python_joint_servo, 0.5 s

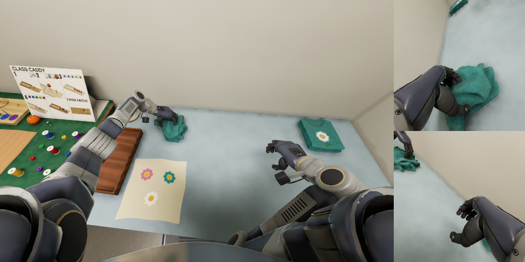R joints 74 -14 -27 138 31 -94 -44, 335 -286 223, 18 1 -98, 98 8 18, 44, tips 15 17 124, 21 76 125, 4 76 125, -13 76 122, -28 78 109. L joints 19 60 -61 23 92 -66 -88, 623 169 59, 0 0 -100, -26 97 0, 60, tips 15 -9 124, 21 -84 126, 4 -85 125, -13 -85 122, -28 -87 110. Torso joints 683. Base. Head 0 55. Camera 106 0 733, 57 0 -82, 0 -100 0
right.servo_j([1.293, -0.244, -0.464, 2.413, 0.536, -1.640, -0.761])
right.gripper.move(0.044)
right.move_thumb(0.015, 0.017, 0.124)
right.move_index(0.021, 0.076, 0.125)
right.move_middle(0.004, 0.076, 0.125)
right.move_ring(-0.013, 0.076, 0.122)
right.move_little(-0.028, 0.078, 0.109)
left.servo_j([0.326, 1.048, -1.061, 0.393, 1.600, -1.152, -1.531])
left.gripper.move(0.060)
left.move_thumb(0.015, -0.009, 0.124)
left.move_index(0.021, -0.084, 0.126)
left.move_middle(0.004, -0.085, 0.125)
left.move_ring(-0.013, -0.085, 0.122)
left.move_little(-0.028, -0.087, 0.110)
torso.move(0.683)
base.move(0.000, 0.000, 0.000)
head.move(0.001, 0.960)

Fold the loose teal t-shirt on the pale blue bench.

right.move_index(0.021, 0.077, 0.125)
right.move_ring(-0.013, 0.077, 0.122)
right.move_little(-0.028, 0.079, 0.109)
left.servo_j([0.323, 1.047, -1.059, 0.387, 1.601, -1.150, -1.535])
left.gripper.move(0.050)
left.move_thumb(0.015, -0.014, 0.124)
left.move_index(0.021, -0.079, 0.126)
left.move_middle(0.004, -0.079, 0.125)
left.move_ring(-0.013, -0.080, 0.122)
left.move_little(-0.028, -0.083, 0.110)
